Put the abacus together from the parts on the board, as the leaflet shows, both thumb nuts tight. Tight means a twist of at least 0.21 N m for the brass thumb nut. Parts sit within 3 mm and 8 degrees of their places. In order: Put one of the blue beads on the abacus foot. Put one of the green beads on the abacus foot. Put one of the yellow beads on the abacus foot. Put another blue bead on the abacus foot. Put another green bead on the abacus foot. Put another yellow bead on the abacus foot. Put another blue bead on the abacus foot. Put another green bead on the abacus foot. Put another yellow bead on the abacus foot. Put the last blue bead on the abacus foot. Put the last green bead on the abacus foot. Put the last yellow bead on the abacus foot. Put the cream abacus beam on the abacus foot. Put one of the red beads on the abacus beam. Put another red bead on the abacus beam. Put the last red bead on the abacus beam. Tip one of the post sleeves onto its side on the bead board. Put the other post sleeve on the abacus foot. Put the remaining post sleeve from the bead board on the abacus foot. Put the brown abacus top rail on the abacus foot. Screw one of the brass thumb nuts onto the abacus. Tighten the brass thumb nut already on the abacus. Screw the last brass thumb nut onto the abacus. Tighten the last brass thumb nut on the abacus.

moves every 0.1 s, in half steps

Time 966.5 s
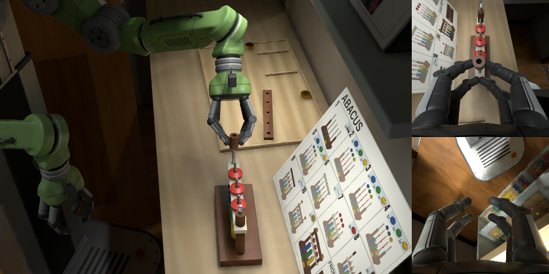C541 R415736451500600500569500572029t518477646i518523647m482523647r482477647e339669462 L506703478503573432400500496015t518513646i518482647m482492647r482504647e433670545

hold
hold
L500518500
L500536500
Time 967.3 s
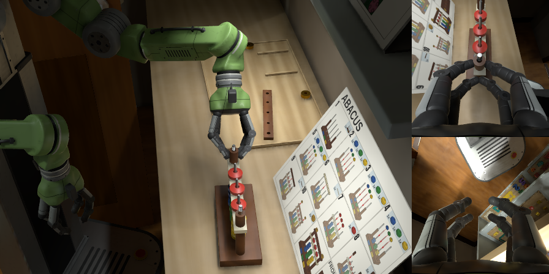C541 R415736450500600500569500572029t518477646i518523647m482523647r482477647e339669462 L506714478502573432400500497015t518513646i518483647m482492647r482504647e432673545

L500514502t500497499i500506498m500506497r500493497
hold
Lt500495498i500507497m500507497r500492496
Lt500496499i500505498m500506498r500493497
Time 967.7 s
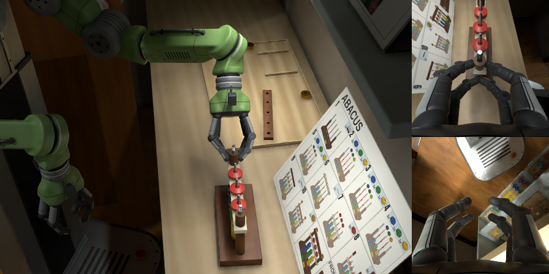C541 R415736450500600500569500572029t518477646i518523647m482523647r482477647e339669462 L506716478503573432400500496015t518514646i518483647m482492646r482504646e432674545

Lt500497499i500504499m500505498r500495498
Lt500499500i500501500m500502500r500498500
Lt500501500i500499500m500499500r500501500
Li500499500m500499500r500501500
Lt500502500i500498500m500498500r500502500
Lt500503500i500498500m500498500r500503500
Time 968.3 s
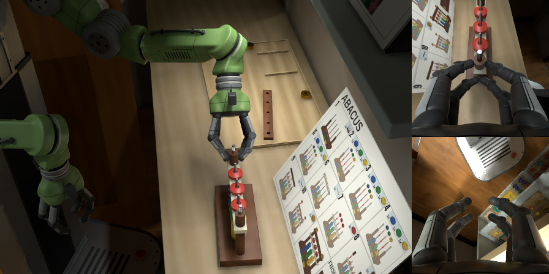C541 R415736451500600500569500572029t518477646i518523647m482523647r482477647e339669462 L506715478503573432400500496018t519515646i518481647m482490647r482506647e432674545

Lt500506500i500495500m500493500r500507500
Lt500511500i500490500m500486500r500518500
Lt500515500i500485500m500481500r500523500
Lt500510500i500489500
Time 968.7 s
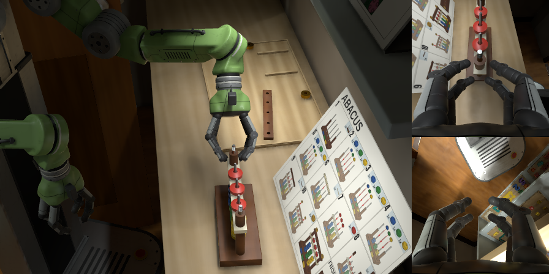C541 R415736451500600500569500572029t518477646i518523647m482523647r482477647e339669462 L506715478503573432400500496039t519527647i518472647m482478647r482521647e432674545

Lt500504500i500496500
Li500501500
L500494500
L500468500
